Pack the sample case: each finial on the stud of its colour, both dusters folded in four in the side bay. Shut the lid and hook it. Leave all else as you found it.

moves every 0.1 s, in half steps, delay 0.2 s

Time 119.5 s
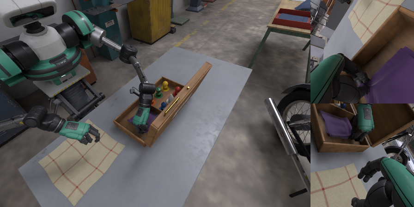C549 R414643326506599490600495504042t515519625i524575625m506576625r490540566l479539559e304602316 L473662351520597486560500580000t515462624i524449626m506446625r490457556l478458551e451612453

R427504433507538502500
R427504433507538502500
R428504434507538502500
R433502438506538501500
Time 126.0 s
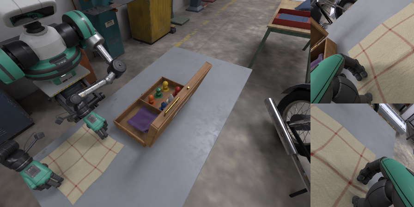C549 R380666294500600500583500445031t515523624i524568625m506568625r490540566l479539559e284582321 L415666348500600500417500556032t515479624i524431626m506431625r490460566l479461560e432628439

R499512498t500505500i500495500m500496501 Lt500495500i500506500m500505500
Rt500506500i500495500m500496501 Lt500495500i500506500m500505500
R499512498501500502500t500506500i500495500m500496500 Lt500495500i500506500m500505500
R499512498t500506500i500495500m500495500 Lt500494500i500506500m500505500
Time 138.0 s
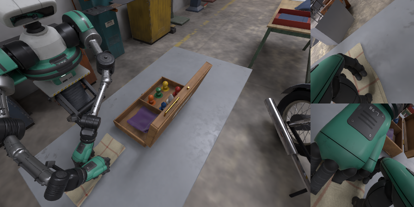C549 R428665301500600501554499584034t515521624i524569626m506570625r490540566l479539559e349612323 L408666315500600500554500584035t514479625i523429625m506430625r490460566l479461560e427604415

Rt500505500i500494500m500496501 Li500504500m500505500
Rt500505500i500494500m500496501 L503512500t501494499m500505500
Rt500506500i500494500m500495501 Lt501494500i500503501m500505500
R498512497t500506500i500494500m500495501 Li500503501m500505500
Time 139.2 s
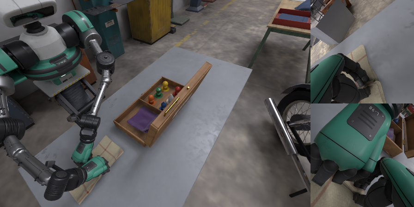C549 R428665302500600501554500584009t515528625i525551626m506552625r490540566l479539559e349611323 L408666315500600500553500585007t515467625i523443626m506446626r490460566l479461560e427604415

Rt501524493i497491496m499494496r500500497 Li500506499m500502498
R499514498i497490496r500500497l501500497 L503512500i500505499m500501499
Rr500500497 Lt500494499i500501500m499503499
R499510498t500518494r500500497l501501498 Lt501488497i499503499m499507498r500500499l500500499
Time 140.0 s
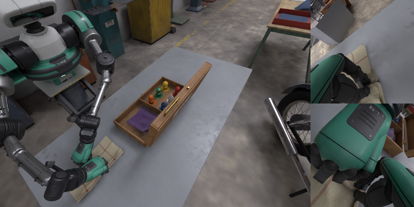C549 R427665301499600500554500584002t517534624i524549625m506551624r490540560l479540555e349611323 L408666314500600500553500585000t515465625i524450625m507450626r490460564l479461558e427604415

Rl500501498 Lr500500497
Rl500501498 Lr500500497l500500498
Rr500501499 Lr500500497l500500498
R499490498l500501499 L504492502t503479493l500500498
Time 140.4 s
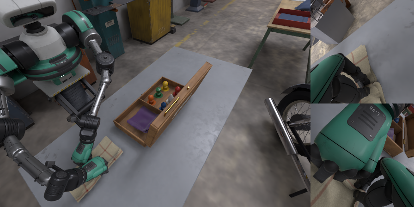C549 R427665301499600500554500584002t517534624i524549625m506551624r490541557l479541552e349611323 L408666314500600501553499585000t514465625i523450625m507450626r490460560l479460554e427604415

R500458497r499501499 L504460502r500499498l500499498
R503428498r499501499 L502428499i499509496m498511494
R501412502r499502499 L498412501
R500414503 L496412501r499499499l500499499e518458504
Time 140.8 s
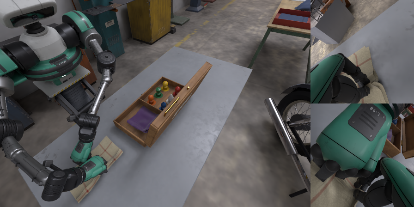C549 R428660301499600501554500584001t518534624i524549625m506551625r490542556l478542551e348611322 L409661314500600501553499585000t514465625i523450626m507450626r491460557l479460552e429603416

R500414500 L497414500498500501500e520446500
R503418500500498500500m500493497 L501418502r499499499e518444501
R507420502499498498500 L502418503i496508497r500498499e514452502
R510426510499500498500t499518494i497490496 L507424510500500500500
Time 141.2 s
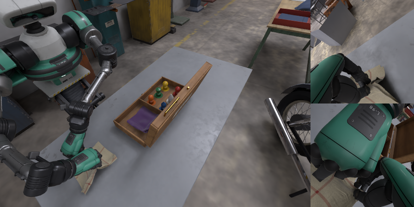C549 R427642301499600500554500584001t518535624i524550626m506551624r489543556l478542551e347606319 L408643314500600501553499585000t515465625i525451625m509450626r490459556l478458551e433594416

R516434518498502497500 L515432516499502498500
R529446528 L525442526498502497500
R536456538498502494500t499519494m499493496 L535454536496502495500
R546468548495502494500 L545466546496502495500
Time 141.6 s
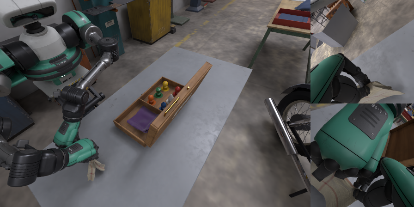C549 R430628304501600499554500584001t518535624i525550626m507551625r489543556l478542551e349601318 L411628317501600500554499584000t515465625i523451625m508450626r490457556l478458551e437585418

R552478556494502492500 L552476556495504494500
R558484564494502492500i495489495m499492496e523500510 L558482561496504491500
R562486566494504489500e524500512 L562484566496504491500
R563484568494504489500 L562484566494504492500
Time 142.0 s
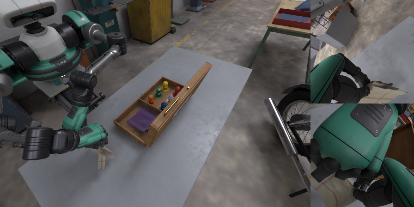C549 R440622314505600496555501583000t518535625i525550626m507551625r489543556l478542551e353600320 L420622327506600496556500583000t515465625i523451625m508450626r490457556l478458551e446583427

R562486566494504489500t499519493 L562484566494504492500
R562488566493504490500 L562488566496504491500
R562486566493504490500 L562486566496504491500
R562484566494504489500 L562484566496504491500
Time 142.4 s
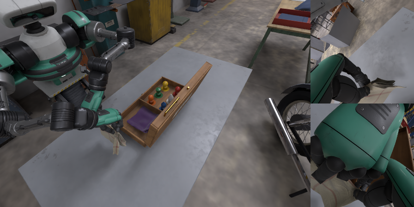C549 R453619327512599491558500582000t518535625i523551626m507550625r489543556l478542551e359599323 L434618340513599491558500582000t515465625i523451625m508450626r490457556l478458551e455583443

R560486567494504489500 L563484568496504491500e519496576
R544492549494502492500 L547488550495502494500e512494556
R522496523 L522494523
R504498502
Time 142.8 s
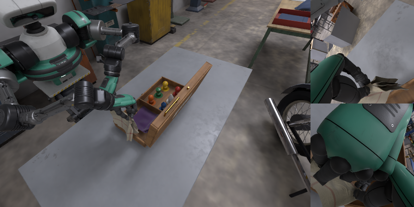C549 R466616341518597486560500580000t518535625i523551626m507550625r489543556l478542551e368598328 L447615354519597487560499580000t515465625i523451625m508450626r490457556l478458551e460583458

R498500497502500499500
hold
hold
hold
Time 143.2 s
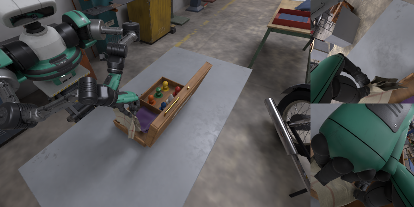C549 R467615342519597486560500580000t518535625i523550626m507550625r489543556l478542551e369598330 L448615355519597486560500580000t515465625i523451625m508450626r490457556l478458551e460583461

hold
hold
hold
R502530503 L501528504
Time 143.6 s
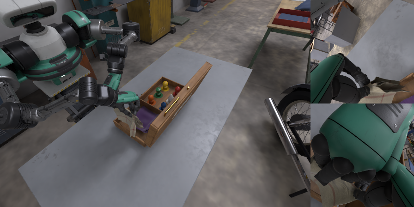C549 R467615343519597486560500580000t518535625i523550626m507550625r489543556l478542551e369598330 L448615355519597486560500580000t515465625i523451625m508450626r490457556l478458551e460583461

R504558509 L506558511
R508572514 L511574514
R512566516 L513566518
R516562521 L516560521
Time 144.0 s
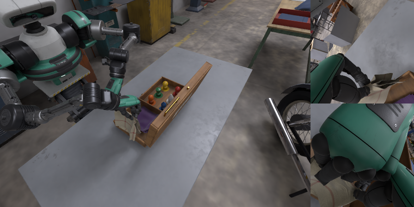C549 R468623343519597486560500580000t518535625i523550626m507550625r489543556l478542551e369601330 L449623356519597486560499580000t515465625i523451625m508450626r490457556l478458551e460586463

R516556525 L518556524
R519552528 L520552530e500516530
R522550533e513512518 L524550535e501512534
R525546534 L526546535
